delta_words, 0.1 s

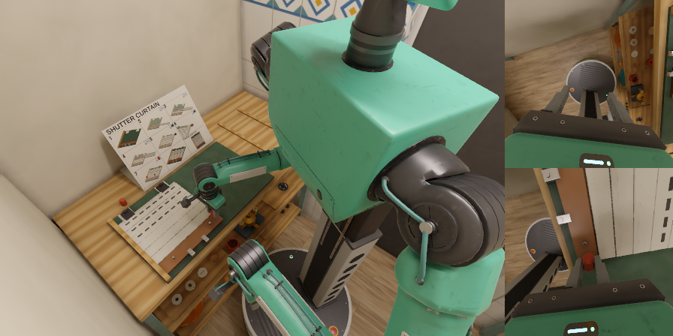R -149 910 576, 1 100 0, -76 0 65, 23. L -10 813 254, 0 100 0, -41 0 91, 74. Base. Camera 980, 0 75 66, 100 0 0

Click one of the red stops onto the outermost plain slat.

R down 1 tipaway 0 close 23 L right 0 B500500500
